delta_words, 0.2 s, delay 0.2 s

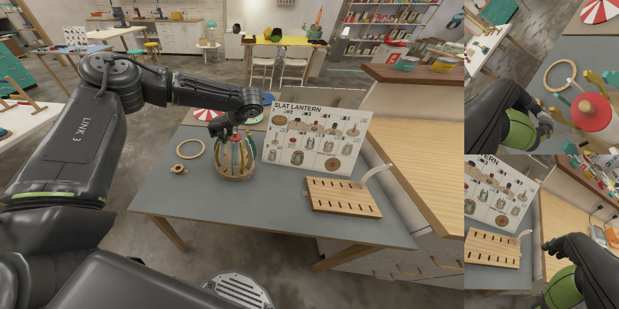R 421 212 132, 1 100 1, 53 -1 85, 96, tips 15 -12 123, 21 106 124, 4 106 125, -13 107 122, -28 104 102. L -38 392 460, -5 100 0, 81 4 -59, 0, tips 15 -37 124, 16 -53 125, 7 -45 63, -10 -43 56, -22 -42 51. Base. Head 17 46. Camera 1408, 0 72 70, 100 0 0

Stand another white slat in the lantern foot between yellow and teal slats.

R right 0 tipaway 0t500500500 L down 1 away 1 tipaway 1t502488496i502511496m500500500r500501500l501500500 B500500500 E499500
